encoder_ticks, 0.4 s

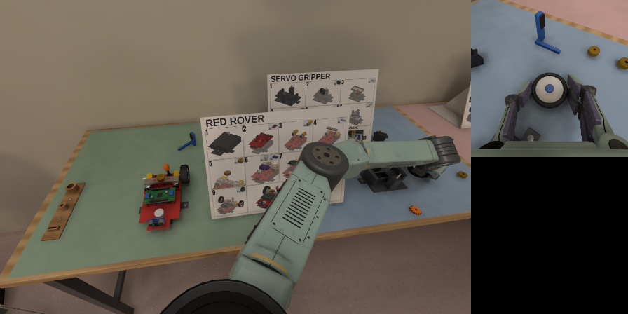R joints 34 87 95 55 118 47 -42, 635 -736 28, 36 -61 -71, -86 -51 0, 63. Torso joints 621. Base. Head -8 45. Camera 237 -11 573, 70 -10 -71, -14 -99 0
2433,3040,3131,2673,3386,2581,1573,63,621,0,0,2048,1957,2559

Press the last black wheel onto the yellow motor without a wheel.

2430,3050,3125,2678,3379,2590,1576,52,621,0,0,2048,1957,2559
